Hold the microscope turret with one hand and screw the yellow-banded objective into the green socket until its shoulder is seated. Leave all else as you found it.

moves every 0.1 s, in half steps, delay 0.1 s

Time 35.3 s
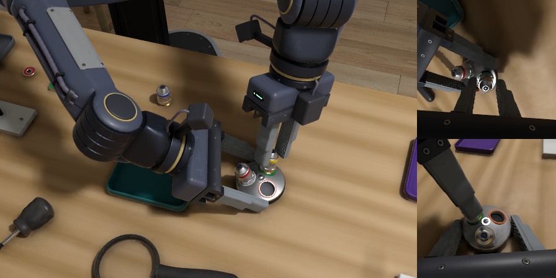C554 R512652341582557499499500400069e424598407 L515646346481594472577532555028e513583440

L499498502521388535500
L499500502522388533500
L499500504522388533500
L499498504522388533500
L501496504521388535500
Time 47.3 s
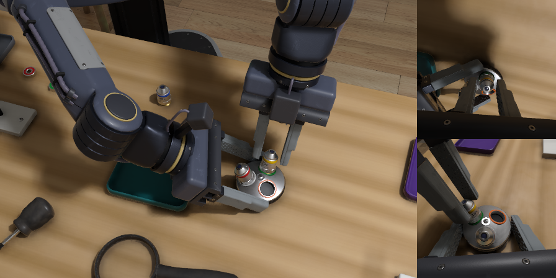C554 R512652341582557499499500400069e424598407 L514646346482594471598515485028e515582441

L499500504521388535500
L499500504522390533500
L499498504522392533500
L499498504521390535500
L499500504521390535500
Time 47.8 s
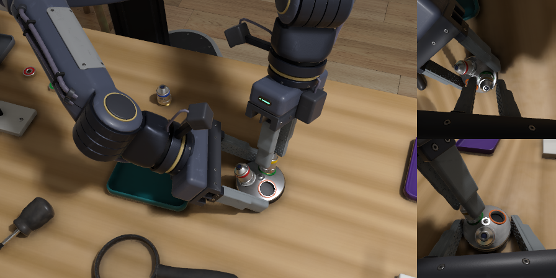C554 R512652341582557499499500400069e424598407 L514646346482594471561534571028e513582441

L499498504522390533500
L499498504522390533500
L499498502522388533500
L499500502522390533500
L499500504521388535500
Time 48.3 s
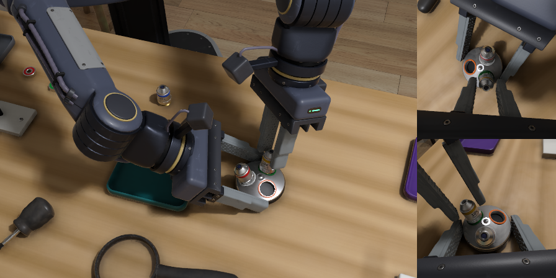C554 R512652341582557499499500400069e424598407 L514646346481594472460519590028e511582440

L499498504518396532481
L499496504511434520500
L499498502505478505500
hold
L501498504500500500500
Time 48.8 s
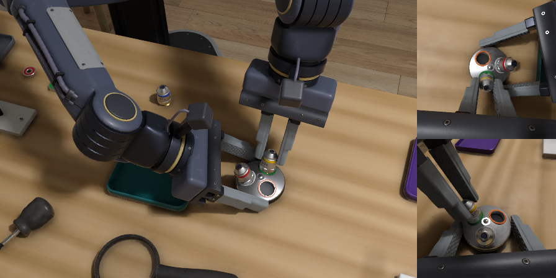C554 R512652341582557499499500400069e424598407 L514646346481594471406491532020e510582440

hold
hold
L499498502
hold
hold
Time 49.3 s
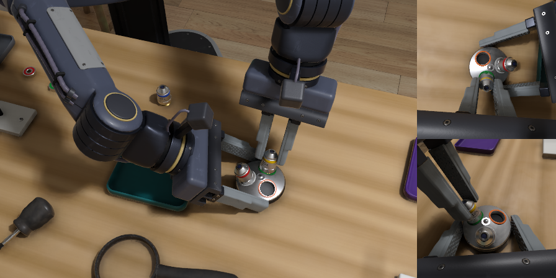C554 R512652341582557499499500400069e424598407 L514646346481594471406491532020e510582440

L499498504492546485500e497508497
L499498504481590472500
L499498504478606467500
L499498504478610467500
L499498502478608467500
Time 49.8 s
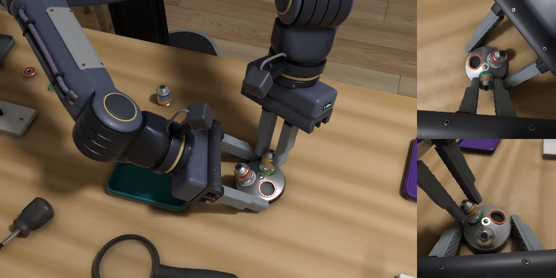C554 R512652341582557499499500400069e424598407 L514646346482594471435511576020e510581440

L499498502478610467500
L499498504478608467500
L499498504478608467500
L499498504478610467500
L499498504478612467500
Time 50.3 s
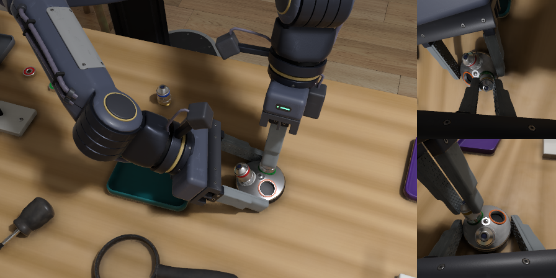C554 R512652341582557499499500400069e424598407 L514646346482594471524533591020e512582441

L499498504478608467500
L499498504478610467500
L499498504478610467500
L499498504478612467500
L499498504478612467500
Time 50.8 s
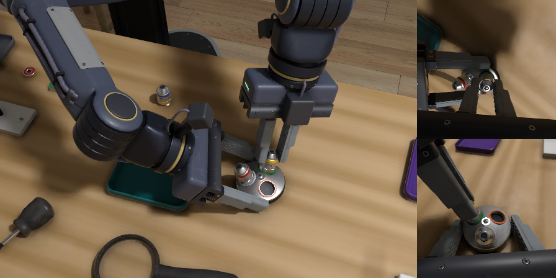C554 R512652341582558499499500400069e424598407 L514646346481594471597521507020e514583441

L501498504478608467500
L501498504478608467500
L501498504478608467500
L499498504478608467500
L499498504478610467500
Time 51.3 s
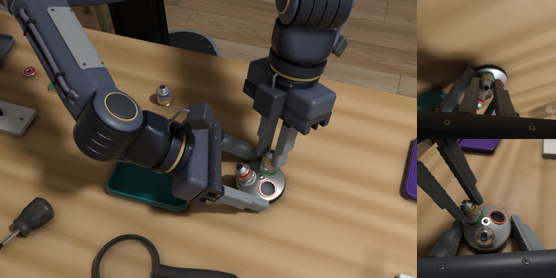C554 R512652341582558499499500400069e424598407 L514646346481594471556486418020e517583441

L501498504478608467500
L501498504478608467500
L501498504481592472500
L501498504486574477500
L499498504488556482500
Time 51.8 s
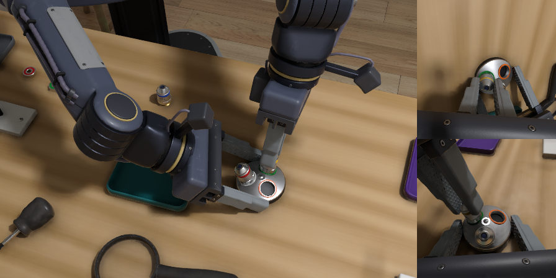C554 R512652341582557499499500400069e424598407 L514646346481594471466466412020e519584442

L499498504492542485500
L499498504496524493500
L499498504499510498500
hold
hold
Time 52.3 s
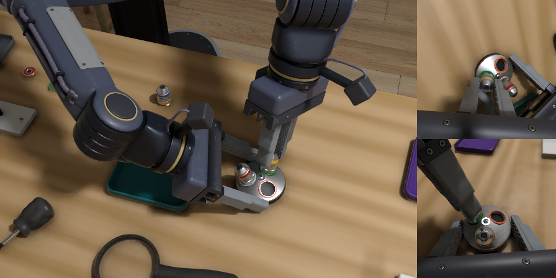C554 R512652341582557499498500400069e424598407 L514646346481594471432466435019e519584441

R497496503500498500519 L501498504500502500512
hold
R497498503500500500500
hold
hold
hold
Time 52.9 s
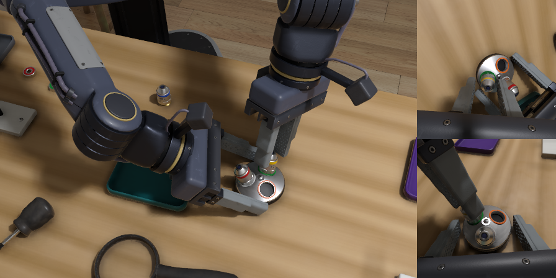C554 R512652341582557499499500400076e424598407 L515646346481594472431466435031e519584441

R495496505 L499494504
R486488504 L500486506
R462470504500500500503 L503464513500500500506
R431450508 L508432525
R421442509 L508420529498498499514e502446523
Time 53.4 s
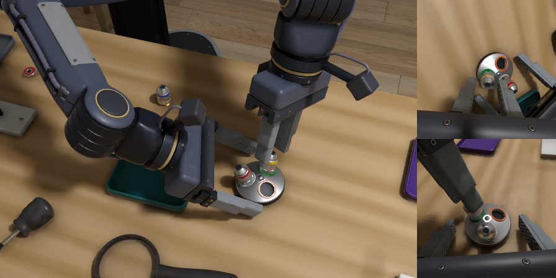C554 R508650341582557499499500400091e420594406 L515643347481594472431467435031e520582442

R434452513 L503434526
R458470509 L501460517
R482486505
R497498503
hold
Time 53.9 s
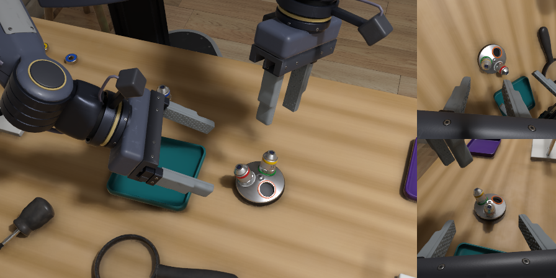C554 R494639343582557499499500400091e408582408 L516629352481594471432466435045e520572448

hold
R499498502
hold
hold
hold
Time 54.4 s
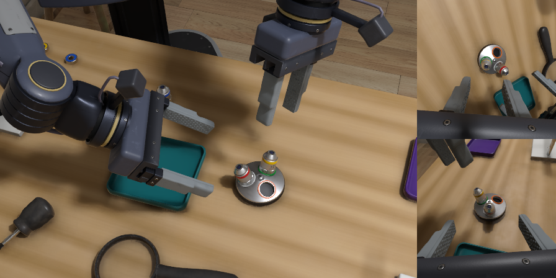C554 R494640343582557499499500400091e408582408 L516629352481594471432466435045e520572448

hold
hold
hold
